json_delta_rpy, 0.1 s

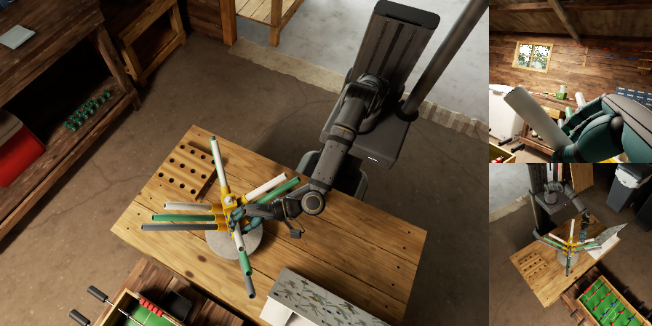R 709 -159 1093, 69 -33 -65, 3 -87 49, 15, tips 10 24 107, 19 50 105, 2 53 107. Base. Camera 920 11 1918, -42 -27 -87, -49 87 -3

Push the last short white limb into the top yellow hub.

{"arm": {"grip": 0.01}}
